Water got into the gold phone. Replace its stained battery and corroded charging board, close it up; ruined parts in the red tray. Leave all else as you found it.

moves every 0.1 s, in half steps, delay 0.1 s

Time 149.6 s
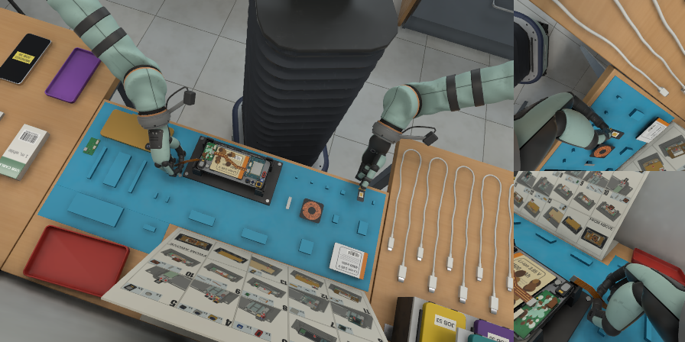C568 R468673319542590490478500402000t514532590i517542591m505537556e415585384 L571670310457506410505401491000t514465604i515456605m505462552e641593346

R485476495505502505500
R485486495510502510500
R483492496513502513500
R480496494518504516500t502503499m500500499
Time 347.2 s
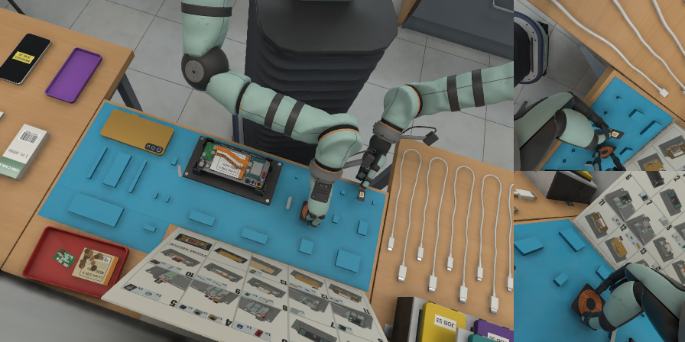C568 R543676295501600499474499404019t513517604i513563605m506536556e483630354 L572670310457506410505401491000t514465604i515456605m505462552e641593346

R498494502
R498494502
hold
hold
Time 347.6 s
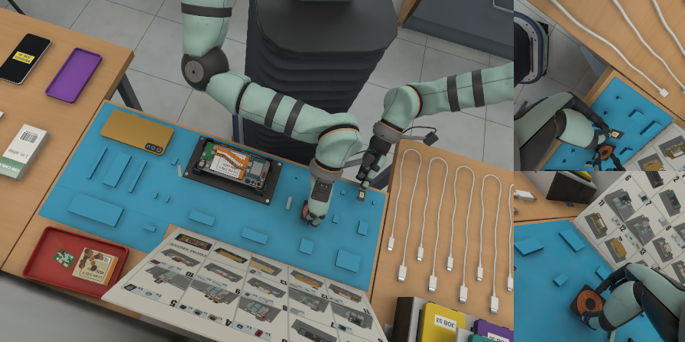C568 R543675295501600499474499404019t513517604i513562605m506536556e483630354 L572670310457506410505401491000t514465604i515456605m505462552e641593346

R498494500
hold
R500496502
R500496502
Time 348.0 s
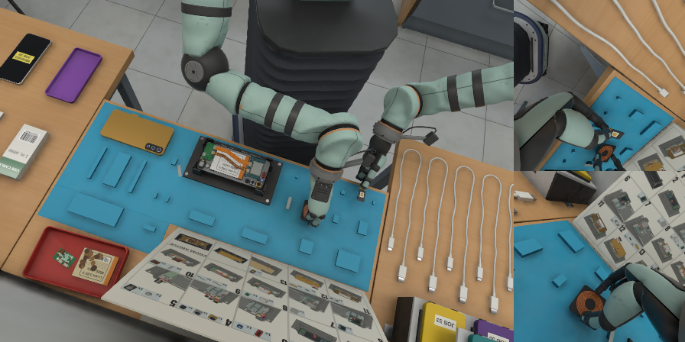C568 R543675295501600499474499404019t513518604i513562605m506536556e483630354 L572670310457506410505401491000t514465604i515456605m505462552e641593346

R498494502
Rt500504500i500496500m500501499
Rt500503500i500497500
Rt499496501i499503501m500500505
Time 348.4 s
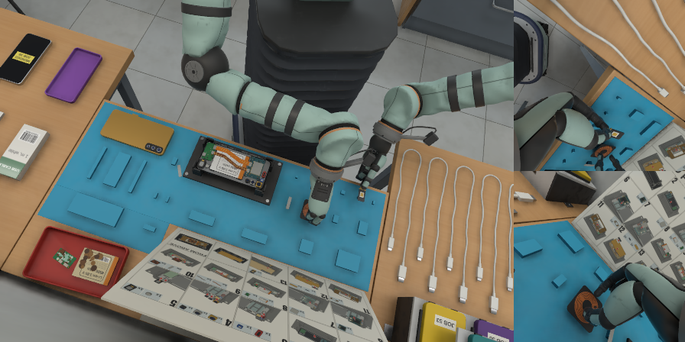C568 R543674295501600499474499404010t514524604i513556604m506537555e483630354 L572670310457506410505401491000t514465604i515456605m505462552e641593346

Rt499496501
Rm500500505
hold
Rt500495500i500506501m500500502
Rt500488501i500514501
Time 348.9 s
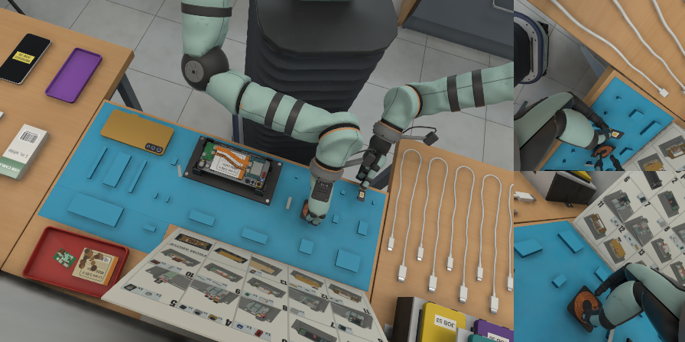C568 R543674295501600499474499404016t513520605i513560605m506537560e483630354 L572670310457506410505401491000t514465604i515456605m505462552e641593346

Rt500478500i500523500
Rt500476499i500523498
Rt500482498m500500501
Rt500490498
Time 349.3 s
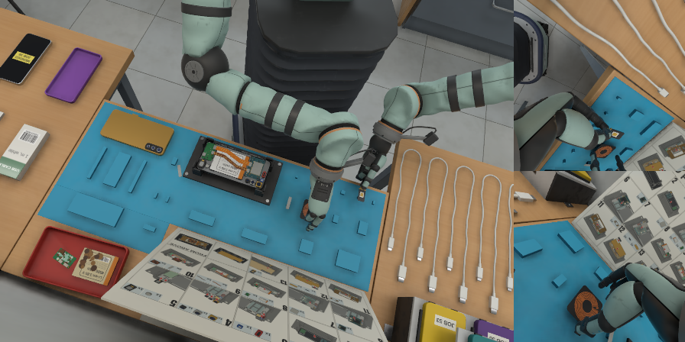C568 R543674295501600499474499404051t513497605i512585605m506537562e483630354 L572670310457506410505401491000t514465604i515456605m505462552e641593346

Rt500495498
Rt500497499
hold
hold
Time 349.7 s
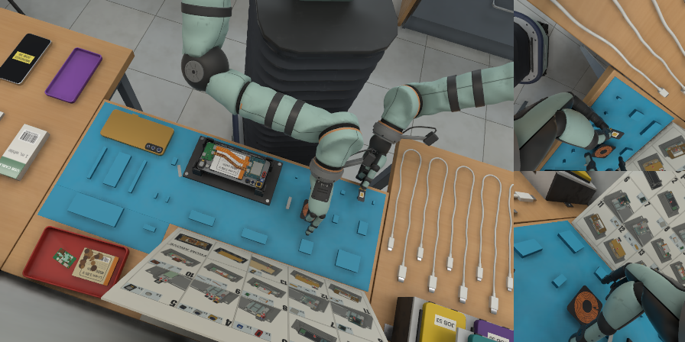C568 R543674295501600499474499404060t513489603i512588604m506537563e483630354 L572670310457506410505401491000t514465604i515456605m505462552e641593346

R498500502500502498500t500507502i500498501
R499502504499502496500t500511499i500493501
R499502504499502494500t500514493i500489495
R498502502499504494500t500512488i500488490
R500502502499504494500t500509488i500489487
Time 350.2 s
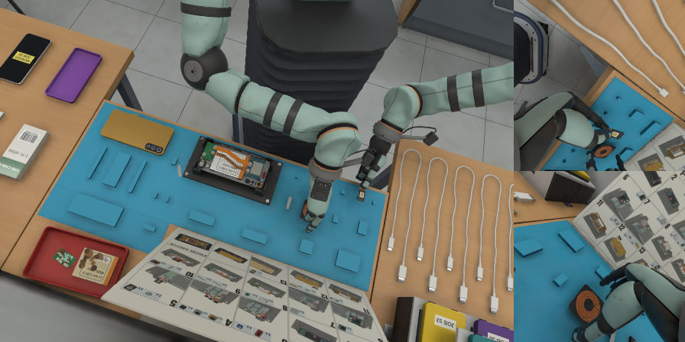C568 R543675295504600499472500404041t513503601i512577603m506537563e482631355 L572670310457506410505401491000t514465604i515456605m505462552e641593346

R501502504499502494500t500506499i501493498m500500499
R499504504499502496500t500500498i500500498m499500500
R499504504499504496500t500503498i500499499
Rt500511496i501489495m500500498
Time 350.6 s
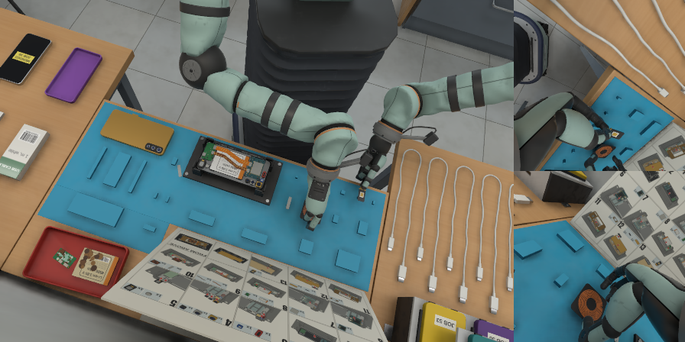C568 R543677296507600498470500405032t513509594i513570595m505537562e481631356 L572670310457506410505401491000t514465604i515456605m505462552e641593346

Rt500499499i500500498m501500500
Rt500499500i500501500
Rt500495499i499505499m500500501
Rt500497500i500503500
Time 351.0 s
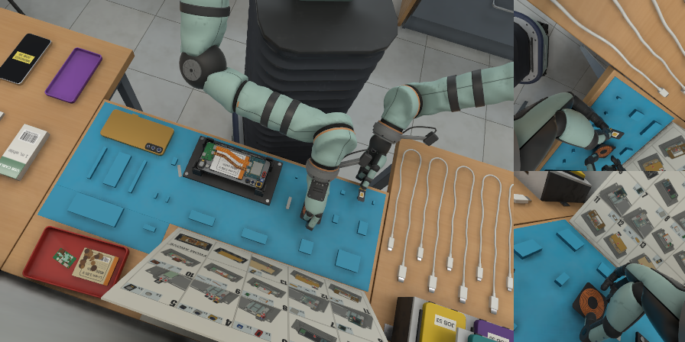C568 R544677296508600498469500405027t513512592i513567593m506536562e481631356 L572670310457506410505401491000t514465604i515456605m505462552e641593346

Rt500496501i500504501
hold
hold
hold
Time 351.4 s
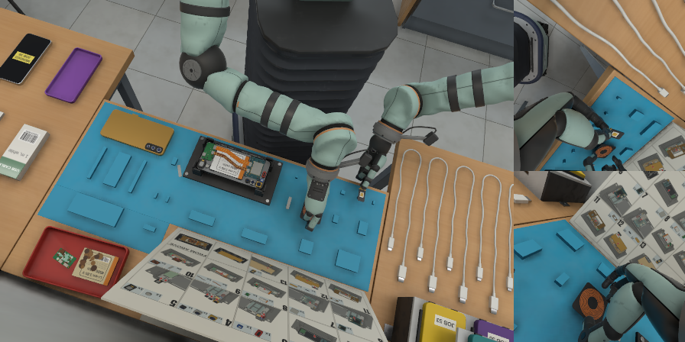C568 R544677296508600498469500405034t513507593i513572594m505537562e481631356 L572670310457506410505401491000t514465604i515456605m505462552e641593346

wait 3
R500502502498500500500
R500508502496500501500
R498508500
R498504500
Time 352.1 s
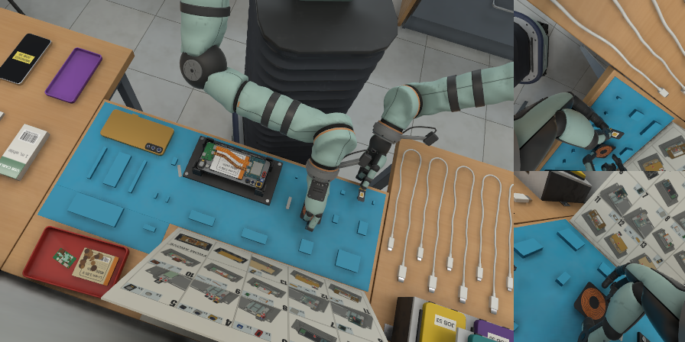C568 R544678296508600496469499405034t513507593i513572594m505537562e482631356 L572670310457506410505401491000t514465604i515456605m505462552e641593346

hold
hold
Rt500502499i500497498
Rt500506498i500495498
Ri500495498
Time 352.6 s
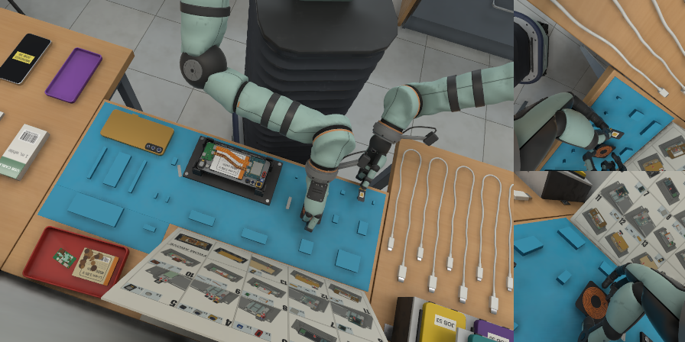C568 R544679296508600496469499405032t513508592i513570593m505537562e482631356 L572670310457506410505401491000t514465604i515456605m505462552e641593346

Ri500496499
Rt500503499
Rt500501500m500500499
hold
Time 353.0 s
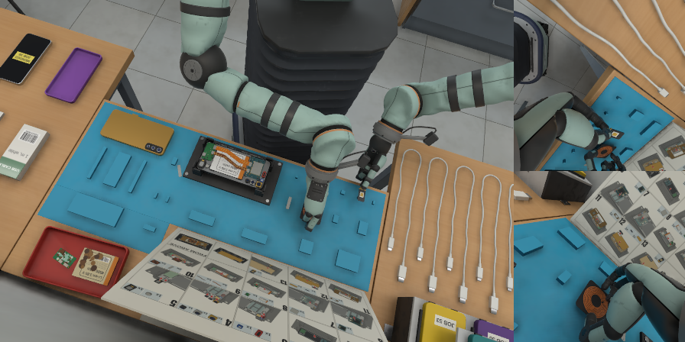C568 R544679296508600496469499405027t513512591i513567592m505537562e482631356 L572670310457506410505401491000t514465604i515456605m505462552e641593346

Rm500500498
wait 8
Ri500499500
Rt500499500i500499500
Rt499499500i500501500
Rt499498500i500502500
Rt500497501i500504501
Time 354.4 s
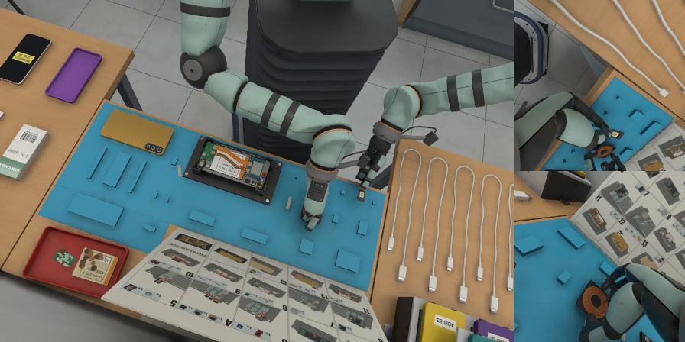C568 R544679296508600496469499405028t512511591i513567592m505537560e482631356 L572670310457506410505401491000t514465604i515456605m505462552e641593346

Rt500496502m500500501
Rm500500502
Ri500501501
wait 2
R500498502t501500499
hold
R500498502
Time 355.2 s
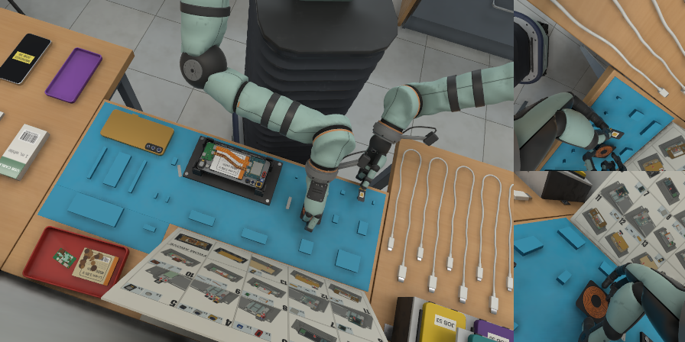C568 R544679296508600496469499405033t513508592i513571593m505537562e482631356 L572670310457506410505401491000t514465604i515456605m505462552e641593346

R500498502
R500498500
R500498500
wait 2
Rt500502499i500498498
Rt500505498i500495498
hold
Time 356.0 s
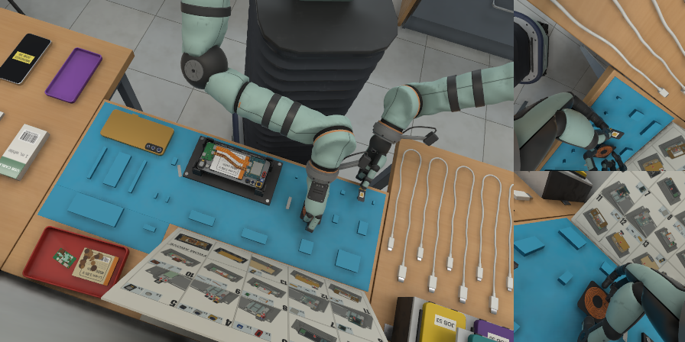C568 R544679295508600496469499405031t513509592i513570592m505537562e482631356 L572670310457506410505401491000t514465604i515456605m505462552e641593346

Ri500496499
Ri500499500
Rm500500499
hold
Rm500500498
hold
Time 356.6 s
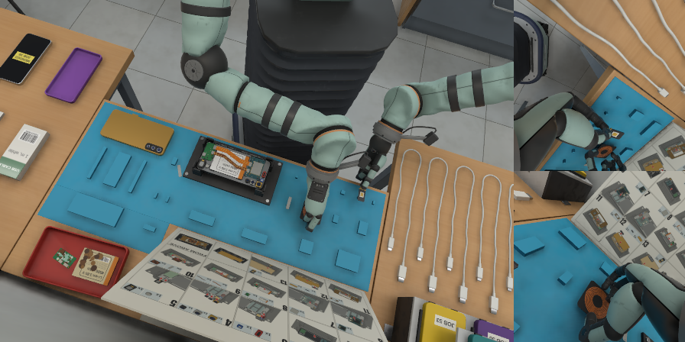C568 R544679296508600496469499405027t513512590i513567591m505537560e482631356 L572670310457506410505401491000t514465604i515456605m505462552e641593346

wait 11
R498496502
hold
R500494502
hold
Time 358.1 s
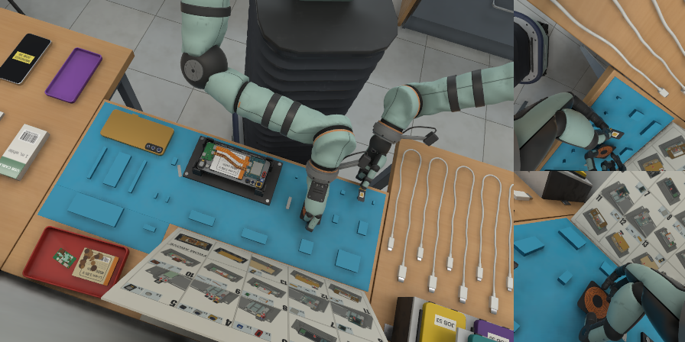C568 R544679296508600496469499405026t513513590i513567592m505537560e482631356 L572670310457506410505401491000t514465604i515456605m505462552e641593346

R498494502
R498494500
hold
R500494502
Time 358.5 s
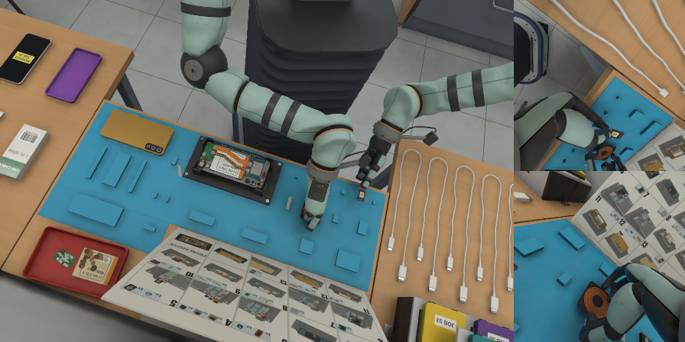C568 R544678295508600496469499405026t513513590i513567592m505537560e482631356 L572670310457506410505401491000t514465604i515456605m505462552e641593346

hold
hold
hold
hold
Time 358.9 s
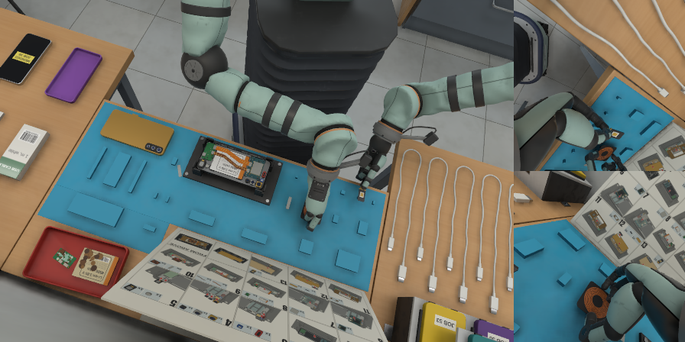C568 R544678296508600496469499405026t513513590i513567592m505537560e482631356 L572670310457506410505401491000t514465604i515456605m505462552e641593346

R498496500
R498494500
R498494502
hold
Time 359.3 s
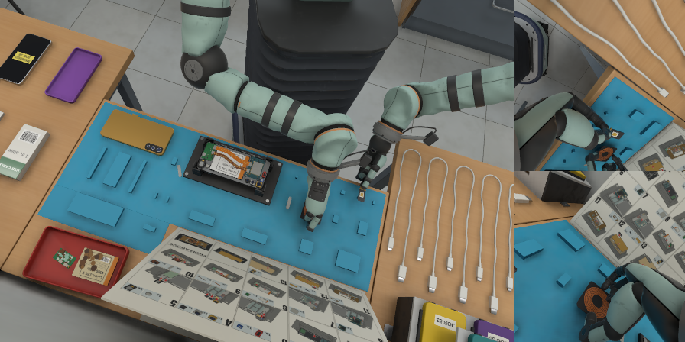C568 R544678295508600496469499405026t513513590i513567592m505537560e482631356 L572670310457506410505401491000t514465604i515456605m505462552e641593346

R500496502
hold
hold
hold
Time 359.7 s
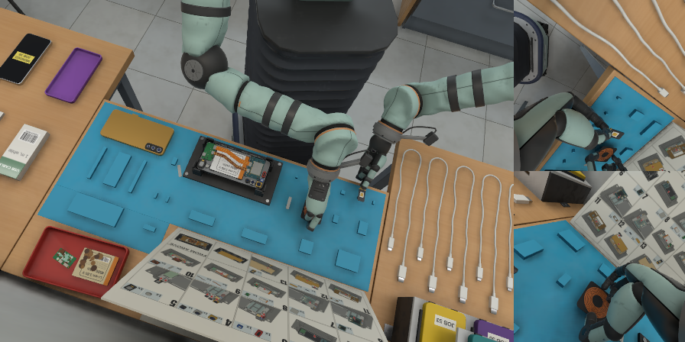C568 R544678296508600496469499405026t513513590i513567592m505537560e482631356 L572670310457506410505401491000t514465604i515456605m505462552e641593346

R498490502
R497482503
R497478503
R498474502
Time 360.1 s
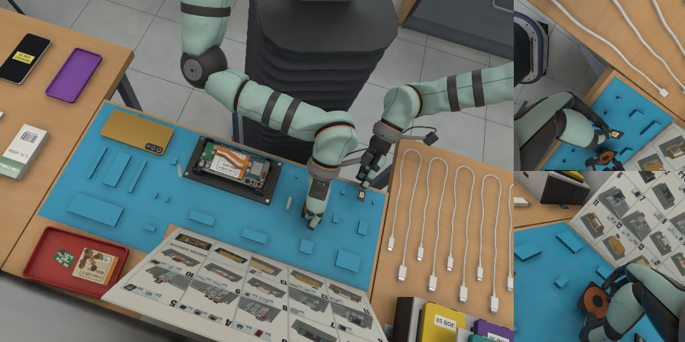C568 R544675296508600496469499405026t513513590i513567592m505537560e482632357 L572670310457506410505401491000t514465604i515456605m505462552e641593346

R498472502e496494493
R497470503
R493470504
R489470507
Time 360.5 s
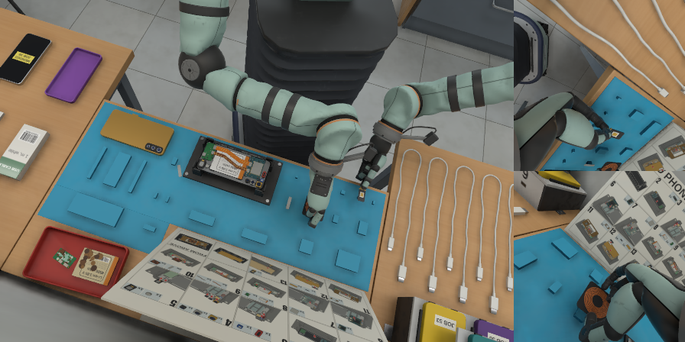C568 R543669296508600496469499405026t513513590i513567592m505537560e481631356 L572670310457506410505401491000t514465604i515456605m505462552e641593346

R482474512500500498500
R471480519
R460488523498500498500
R454494525
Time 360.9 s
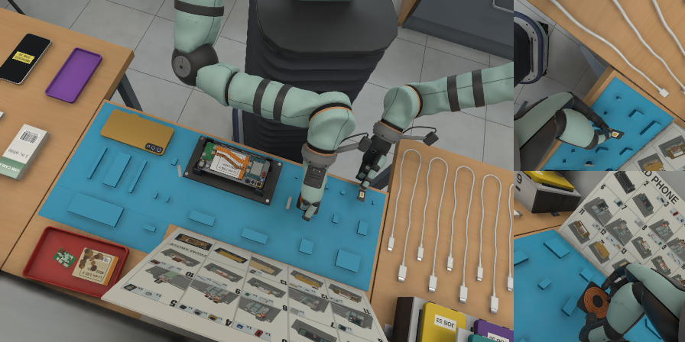C568 R537665299509599495469498405026t513513590i513567592m505537560e475633360 L572670310457506410505401491000t514465604i515456605m505462552e641593346

R449498528500500498500e448500522
R447498530499500496500
R447498530
R447498528500500498500
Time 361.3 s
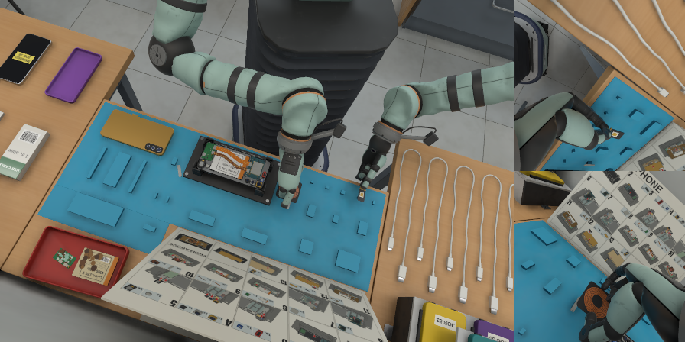C568 R526665305511599494469498405026t513513590i513567592m505537560e463633366 L572670310457506410505401491000t514465604i515456605m505462552e641593346

R447498528497500497500
R447498530e441486530
R445498531500500498500
R447498530500500498500
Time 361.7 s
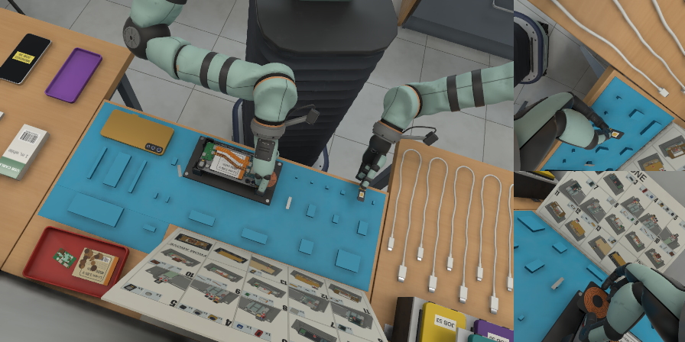C568 R514665312514599493469497405026t513513590i513567592m505537560e449630374 L572670310457506410505401491000t514465604i515456605m505462552e641593346

R447498528498500498500
R449498528497500497500
R453500527e449468530
R458502524500500498500
